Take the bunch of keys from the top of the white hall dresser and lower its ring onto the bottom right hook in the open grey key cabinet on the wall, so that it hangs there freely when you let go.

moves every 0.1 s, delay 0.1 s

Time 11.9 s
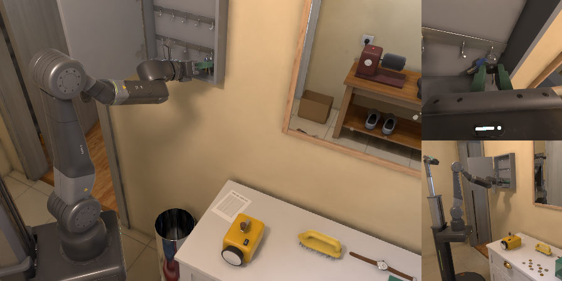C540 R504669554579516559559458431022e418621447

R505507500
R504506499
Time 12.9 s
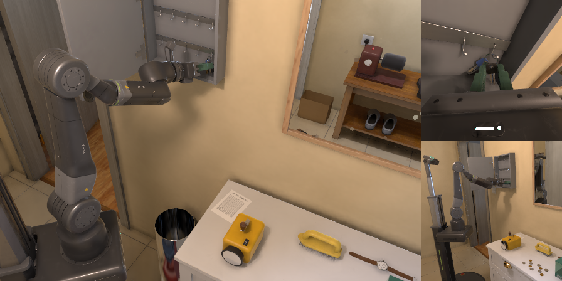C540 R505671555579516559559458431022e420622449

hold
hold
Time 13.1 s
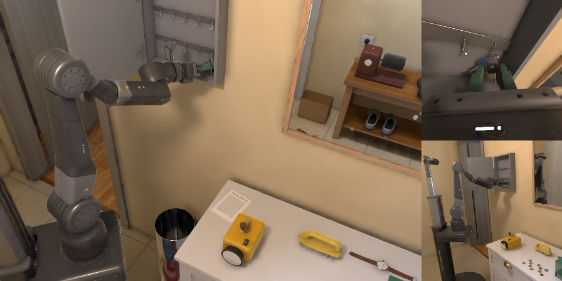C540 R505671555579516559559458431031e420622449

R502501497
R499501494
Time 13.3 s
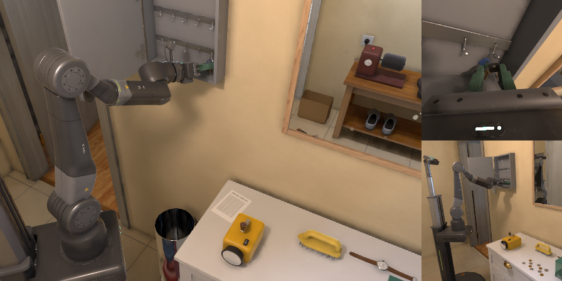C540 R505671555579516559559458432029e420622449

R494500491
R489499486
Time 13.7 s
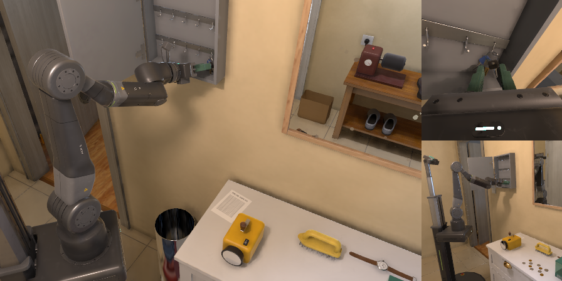C540 R501671552579516559559458432029e417621445

R480500470500500500525
R482501469
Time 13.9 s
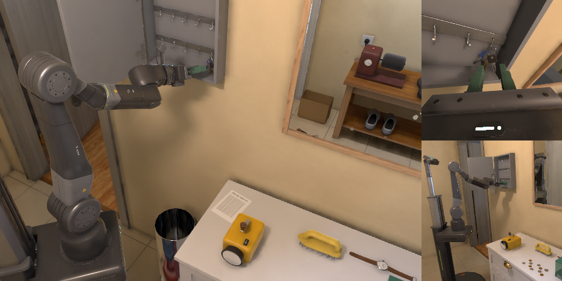C540 R496670547579516559559458431029e412620441

R485502471500500500519
R491502478
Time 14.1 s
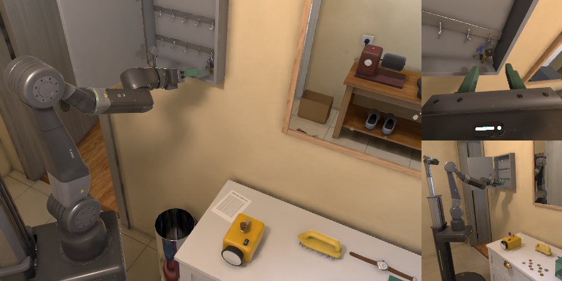C540 R491670540579516559559458431054e407620434

R496502485
R501503493
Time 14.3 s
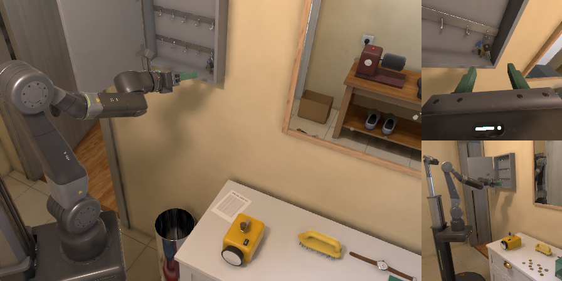C540 R488670535580516558559458431060e403620430

hold
hold
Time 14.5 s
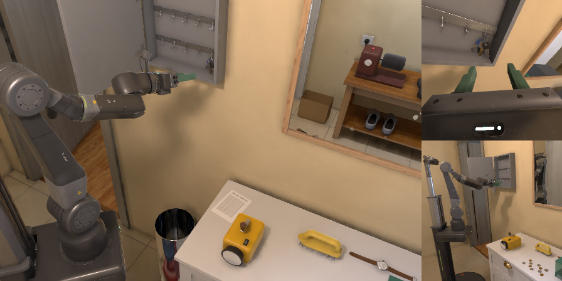C540 R487670534580516558559458431060e402620428

R504502498501499500500
hold
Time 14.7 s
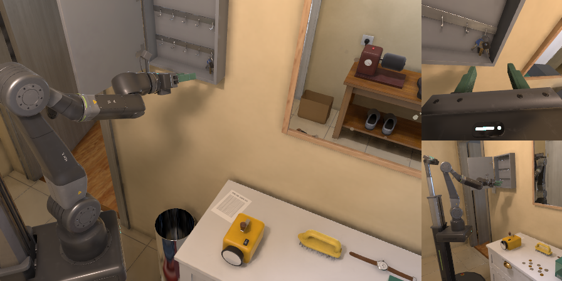C540 R487670534580517558559458431060e402620429

hold
hold
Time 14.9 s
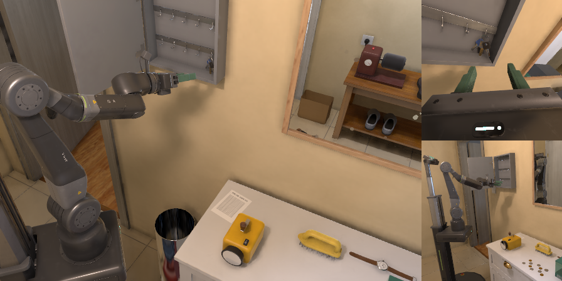C540 R487670534579516559559458431060e402620428

hold
hold
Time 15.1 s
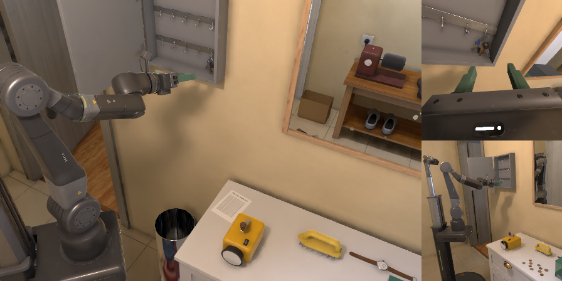C540 R487670534579516559559458431060e402620428

hold
hold
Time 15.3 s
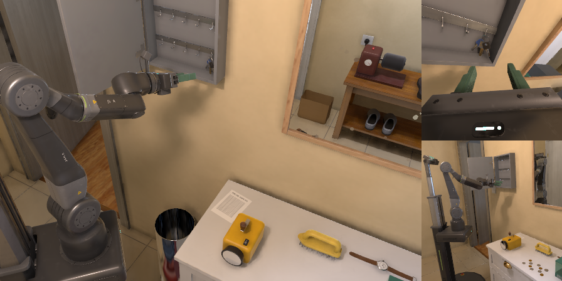C540 R487670534579516559559458431060e402620428

hold
hold
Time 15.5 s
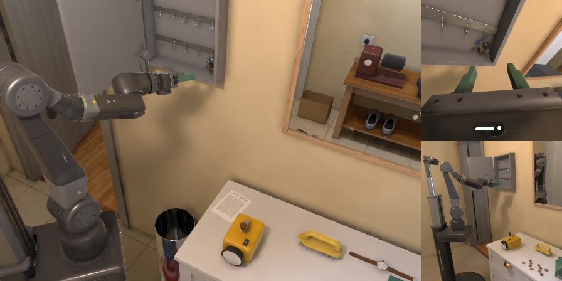C540 R487670534579516559559458431060e402620428

hold
hold
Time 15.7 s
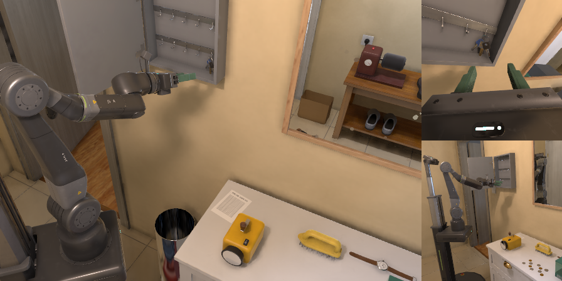C540 R487670534579516559559458431060e402620428

done
